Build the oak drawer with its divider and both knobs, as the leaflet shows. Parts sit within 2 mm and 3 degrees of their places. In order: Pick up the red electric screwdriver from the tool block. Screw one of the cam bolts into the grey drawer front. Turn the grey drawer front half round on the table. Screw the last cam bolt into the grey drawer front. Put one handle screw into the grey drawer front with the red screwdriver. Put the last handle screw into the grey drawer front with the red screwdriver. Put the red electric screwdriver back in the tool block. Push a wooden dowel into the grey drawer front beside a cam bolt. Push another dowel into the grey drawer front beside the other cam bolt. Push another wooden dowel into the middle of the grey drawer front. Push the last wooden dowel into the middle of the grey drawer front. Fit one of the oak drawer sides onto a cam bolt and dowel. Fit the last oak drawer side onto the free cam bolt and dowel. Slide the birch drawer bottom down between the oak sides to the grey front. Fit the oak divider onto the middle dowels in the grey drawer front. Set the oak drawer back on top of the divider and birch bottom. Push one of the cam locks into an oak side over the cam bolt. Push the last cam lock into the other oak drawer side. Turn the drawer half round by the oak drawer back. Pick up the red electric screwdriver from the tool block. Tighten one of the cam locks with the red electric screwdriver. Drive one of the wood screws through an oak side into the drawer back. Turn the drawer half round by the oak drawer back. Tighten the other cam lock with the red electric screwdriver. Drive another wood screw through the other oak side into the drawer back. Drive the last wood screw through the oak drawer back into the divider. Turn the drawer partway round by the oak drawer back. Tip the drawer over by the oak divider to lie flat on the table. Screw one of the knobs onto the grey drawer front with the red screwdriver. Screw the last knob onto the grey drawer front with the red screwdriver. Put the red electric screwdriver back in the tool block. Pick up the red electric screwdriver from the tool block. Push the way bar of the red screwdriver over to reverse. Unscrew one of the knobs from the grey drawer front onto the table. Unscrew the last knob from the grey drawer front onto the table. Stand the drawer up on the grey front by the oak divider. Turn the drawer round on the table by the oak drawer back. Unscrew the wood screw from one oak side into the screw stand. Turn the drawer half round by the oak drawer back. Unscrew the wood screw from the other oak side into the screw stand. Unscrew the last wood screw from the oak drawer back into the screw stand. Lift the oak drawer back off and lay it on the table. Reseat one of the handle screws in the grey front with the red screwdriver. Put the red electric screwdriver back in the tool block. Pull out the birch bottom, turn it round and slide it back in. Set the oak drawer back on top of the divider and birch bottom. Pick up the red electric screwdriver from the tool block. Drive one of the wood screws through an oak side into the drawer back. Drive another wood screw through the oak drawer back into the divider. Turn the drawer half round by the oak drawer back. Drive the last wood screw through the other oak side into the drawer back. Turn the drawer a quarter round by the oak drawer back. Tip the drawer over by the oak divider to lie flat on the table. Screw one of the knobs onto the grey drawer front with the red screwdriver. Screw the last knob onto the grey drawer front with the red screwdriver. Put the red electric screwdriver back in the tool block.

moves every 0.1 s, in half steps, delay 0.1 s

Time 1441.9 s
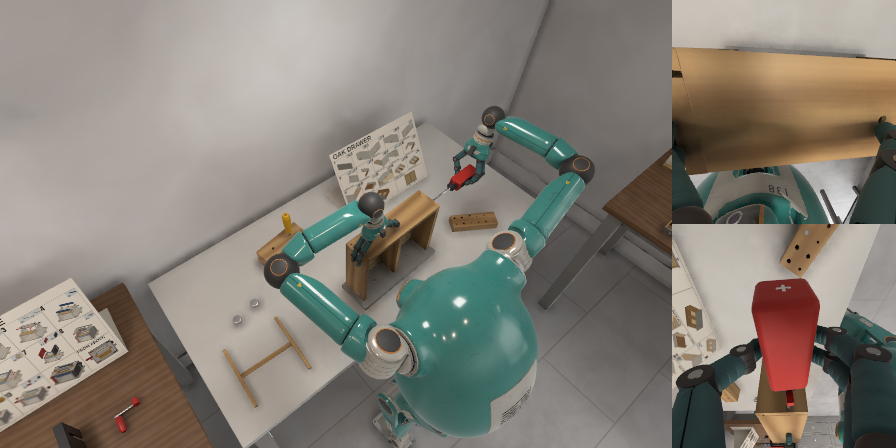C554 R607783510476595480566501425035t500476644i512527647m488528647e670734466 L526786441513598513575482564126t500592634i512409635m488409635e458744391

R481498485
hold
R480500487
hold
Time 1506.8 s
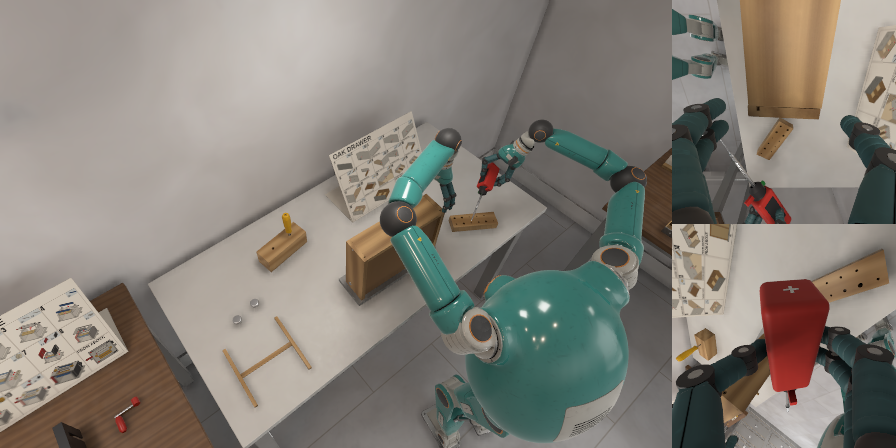C554 R629785511453588498582543463034t500479642i512530648m488531648e718750470 L574769477500600500444500583110t500564645i512437647m488437647e534721414

R475494509467542476500
R475494509469544476500
R476494507473544475500
R478494505478538478500
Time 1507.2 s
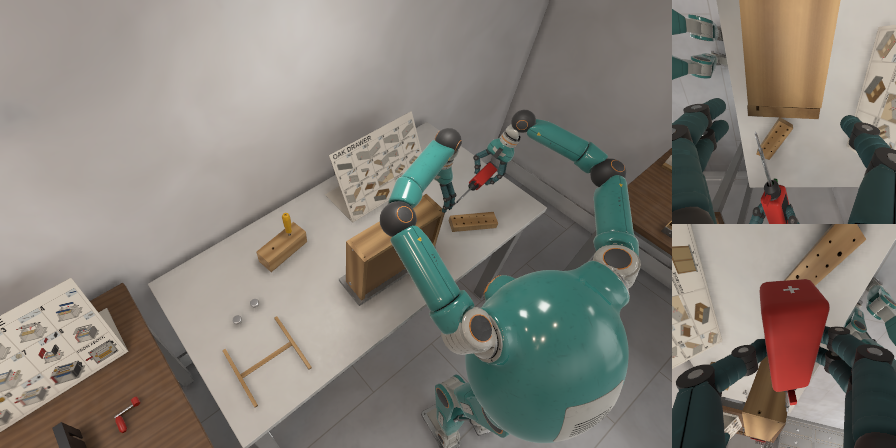C554 R624784512467594488571516431034t500479642i512530648m488530648e703747476 L574769477500600500444500583110t500564645i512437647m488437647e534721414

R485496505485528484500
R493498503492516490500
hold
R500498500498502500500
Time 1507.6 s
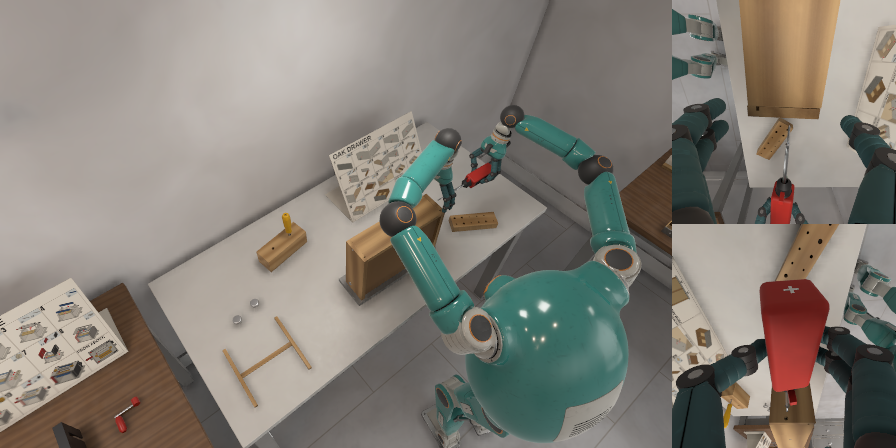C554 R621783513475595484558501419034t500479642i512530648m488530648e693744477 L574769477500600500444500583110t500564645i512437647m488437647e534721414

hold
hold
L498516500t500499501
L498532500t500489502i500507501m500507501
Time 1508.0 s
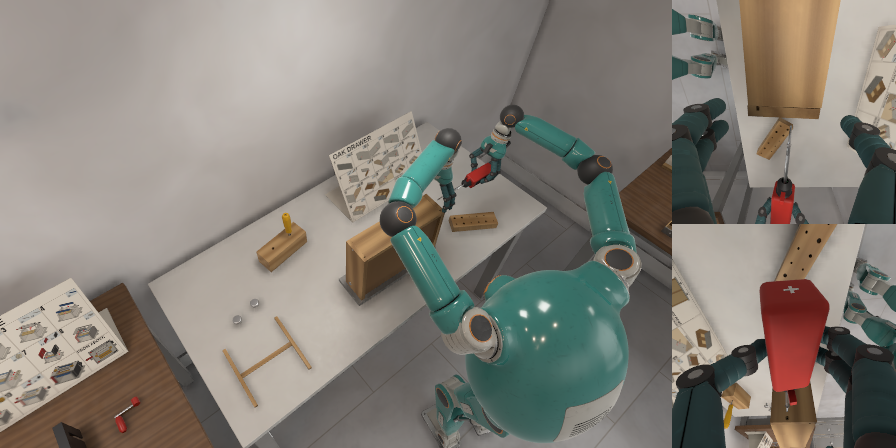C554 R621783513475595483558501418034t500479642i512530648m488530648e692744477 L574770477500600500444500583110t500564645i512437647m488437647e534721414

L498548500t500497500i500503500m500503500
L498550500498502500500t500490501i500508501m500508501e492514500
L498542500t500478500i500517501m500517501e494512501
L500524500t500499500i500502500m500502500
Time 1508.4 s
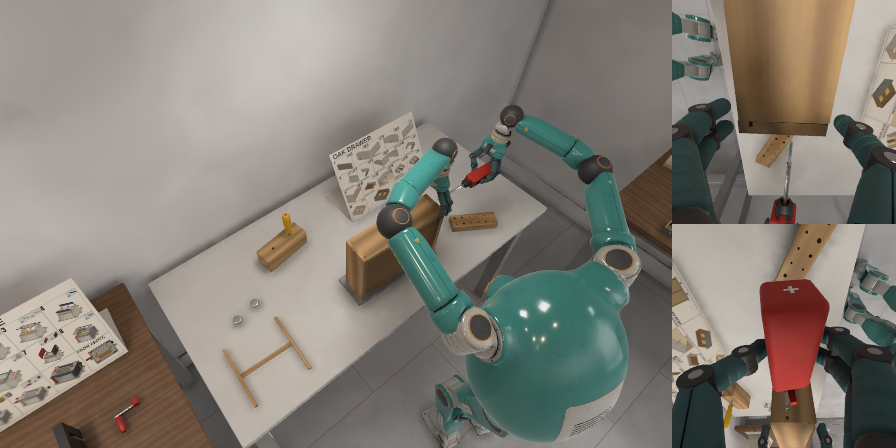C554 R621783513475595483558501418034t500479642i512530648m488530648e693744477 L574779477500600499445501583095t500556647i512444648m488443648e532724415

L500514500t500508499i500494499m500494499
L500512500500500500500t500509499i500492499m500493499
Lt500507499i500495499m500495499
Lt500502499m500499499
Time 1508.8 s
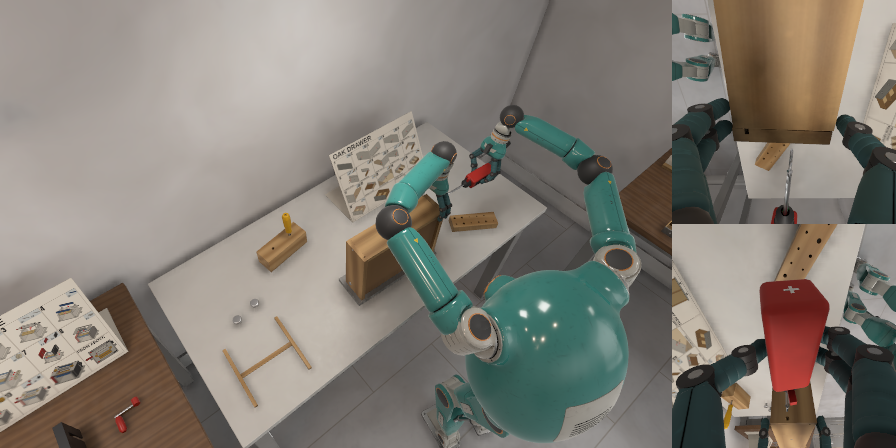C554 R621783513475595483558501418034t500479642i512530648m488530648e693745477 L574782477500600500445500583104t500561646i512440647m488440647e531726415

Lt500499500
hold
Rt500539475m500460483 Lt500489500i500508500m500508500
Lt500488500i500512500m500513500
Li500512500m500513500
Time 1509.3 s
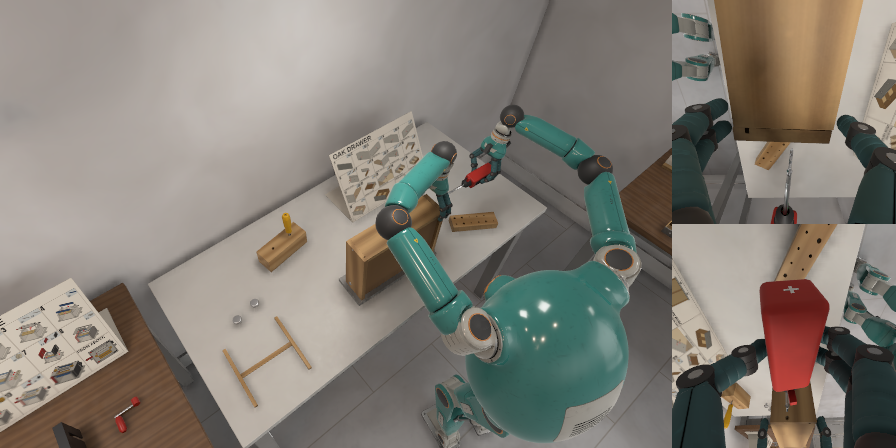C554 R621783513475595483558501418034t500479642i512530648m488530648e693744477 L574782477500600500445500583104t500561646i512440647m488440646e531725415

Lt500504500i500501500m500502500
Lt500485501i500513501m500515501
Lt500463497i500528499m500529499
Lt500448489i500539495m500541495
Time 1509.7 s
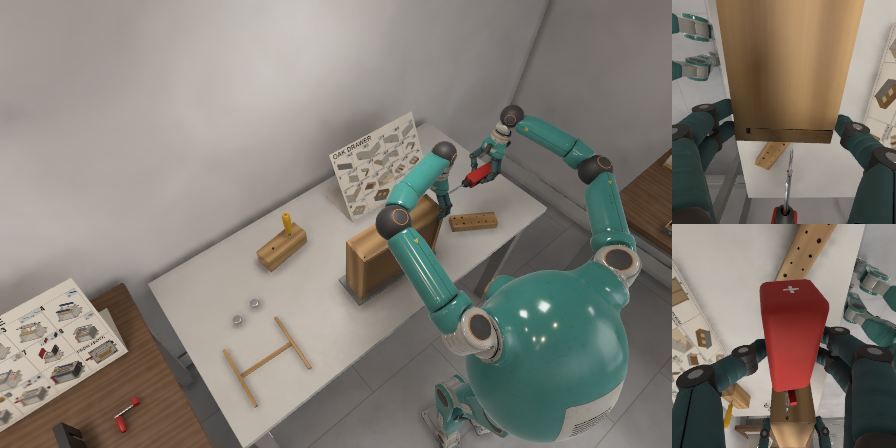C554 R621783513475595483558501418034t500479642i512530648m488530648e693744477 L574782477500600500445500583090t500555646i512448647m488447646e531725415

hold
Lt500447486i500542493m500543493
hold
hold
hold
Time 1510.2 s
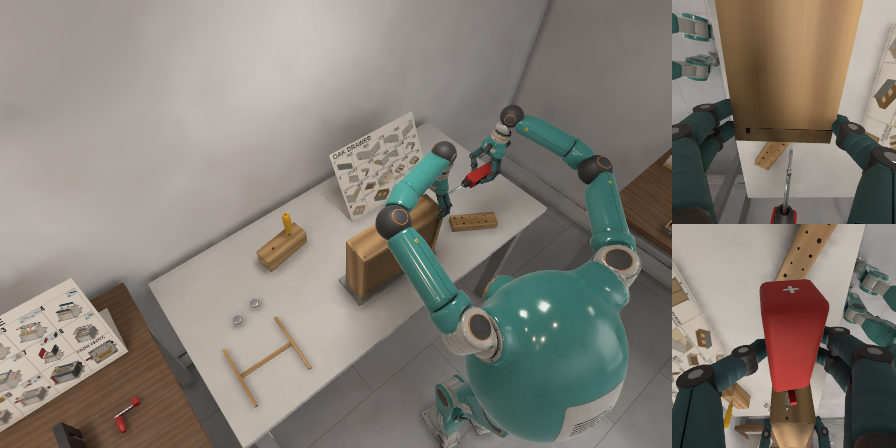C554 R621783513475595483558501418034t500479642i512530648m488530648e693744477 L574782477500600500445500583088t500553646i512448647m488448646e531725415

hold
hold
R498498500
R492500498500498502500
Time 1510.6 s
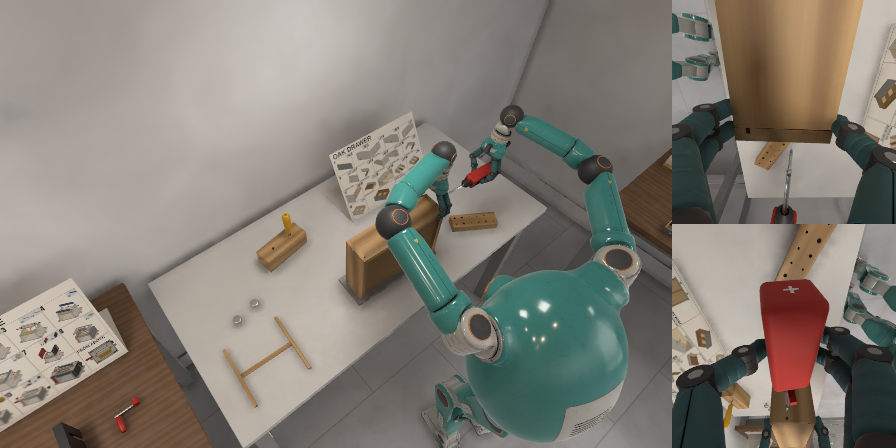C554 R621783513475595483558501418034t500479642i512530648m488530648e693744477 L574782477500600500445500583088t500553646i512448647m488448646e531725415

R486500497497496503500
R482500498497496505500
R484500498497498505500
R490498498
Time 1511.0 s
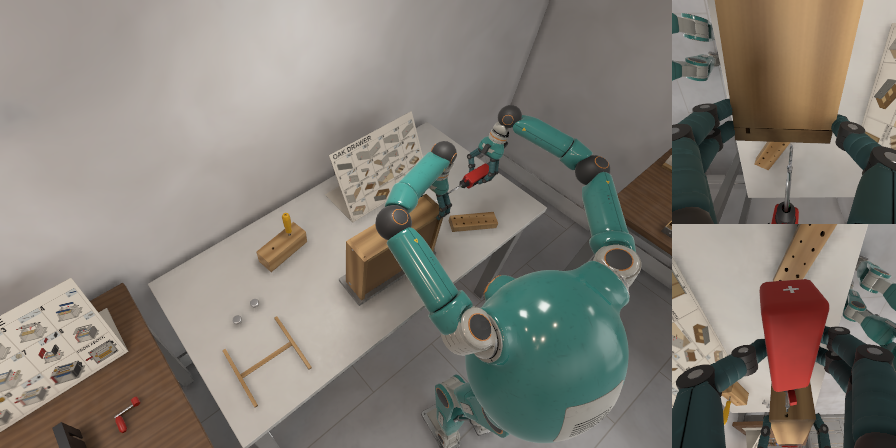C554 R619784513474595482559501420034t500479642i512530648m488530648e691745478 L574782477500600500445500583088t500553646i512448647m488448646e531725415

hold
hold
hold
R499500498500498500500
R495500495
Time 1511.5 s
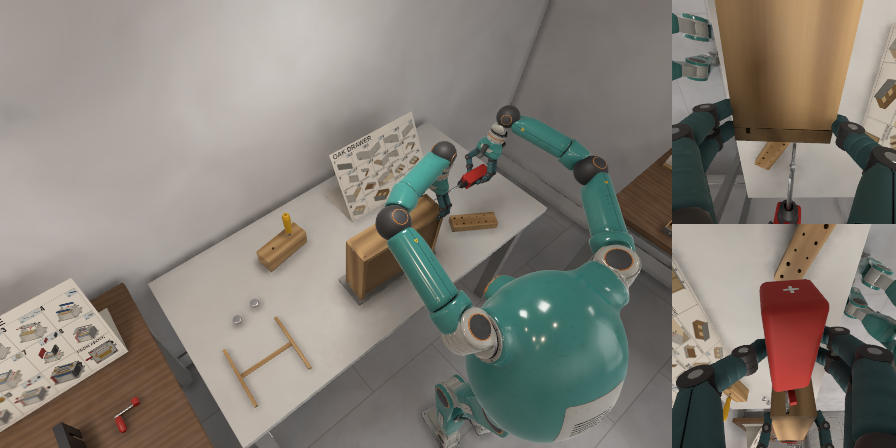C554 R617784512472594481560501420034t500479642i512530648m488530648e690745478 L574782477500600500445500583088t500553646i512448647m488448646e531725415

hold
R498498500
R500498500
hold
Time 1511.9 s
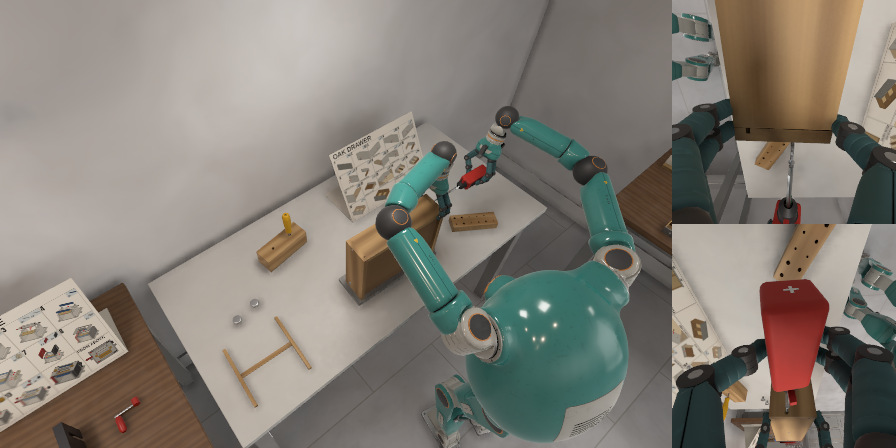C554 R617784512473594480560501420034t500479642i512530648m488530648e689746478 L574782477500600500445500583088t500553646i512448647m488448646e531725415

hold
R498498500
R496498499
hold
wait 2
